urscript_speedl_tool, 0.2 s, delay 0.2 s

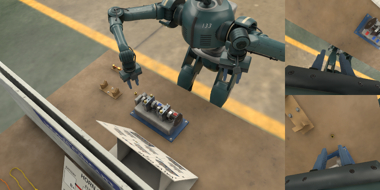R -196 1040 962, 0 100 0, 87 0 49, 32. L 258 828 747, -2 100 0, -91 -2 41, 40. Base. Camera 1141, -11 76 64, 99 14 0

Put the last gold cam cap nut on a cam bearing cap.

speedl(in_tool([0.015, 0.004, 0.098, 0.00, 0.00, 0.00]), a=5) # right
rq_move(181) # right
speedl(in_tool([0.000, 0.000, 0.000, 0.00, 0.00, 0.00]), a=5) # left
rq_move(162) # left
set_base([0.000, 0.000, 0.00])
